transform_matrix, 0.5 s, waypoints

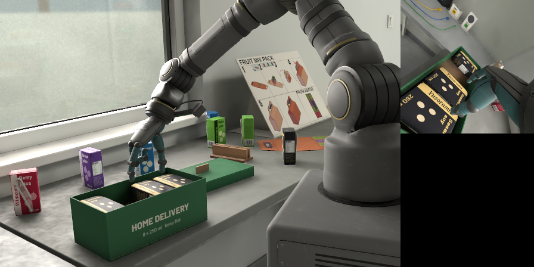R 491 -17 111, 0 0 -100, 40 92 0, 44, tips 12 1 105, 12 77 105, 5 37 55. Base. Camera -9 795 408, 41 -89 -23, -91 -41 -4
matrix: -0.915 0.403 0.001 0.491 0.403 0.915 0.001 -0.017 -0.001 0.001 -1.000 0.111; gripper: 0.044; thumb: 0.012 0.001 0.105; index: 0.012 0.077 0.105; middle: 0.005 0.037 0.055
base: 0.000 0.000 0.000

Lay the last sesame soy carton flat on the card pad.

matrix: -0.502 0.864 0.028 0.446 0.862 0.503 -0.056 -0.152 -0.063 -0.004 -0.998 0.127; thumb: 0.013 0.001 0.105; index: 0.013 0.077 0.105; middle: 0.005 0.037 0.062
